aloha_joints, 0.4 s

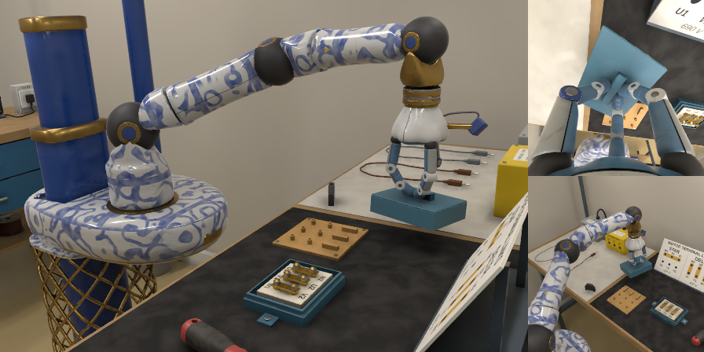R joints -38 67 -79 56 65 94 90, 646 107 98, 0 -1 -100, -27 -96 0, 10, tips 0 -18 147, 7 7 143, -7 7 143. Torso joints 425. Base. Camera 900 -715 402, -55 78 -31, 83 56 -5
[-0.669, 1.167, -1.380, 0.972, 1.129, 1.644, 1.565, 0.07, 0.000, -0.018, 0.147, 0.007, 0.007, 0.143, -0.007, 0.007, 0.143, 0.425, 0.000, 0.000, 0.000]

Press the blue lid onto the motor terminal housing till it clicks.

[-0.679, 1.130, -1.438, 1.217, 1.109, 1.603, 1.682, 0.00, 0.000, -0.007, 0.141, 0.003, 0.002, 0.140, -0.004, 0.002, 0.140, 0.425, 0.000, 0.000, 0.000]
